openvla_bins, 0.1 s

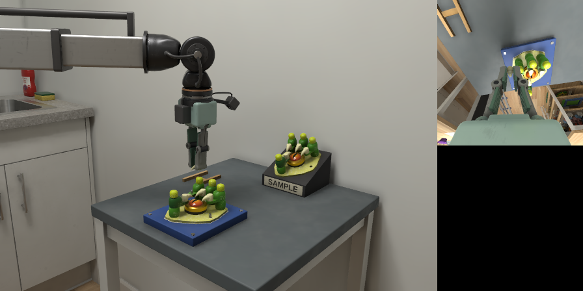R -46 34 860, -1 96 27, 62 22 -76, 12. Base. Camera 366, 1 -96 -27

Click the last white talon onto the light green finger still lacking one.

126 134 121 128 113 124 0 128 128 128
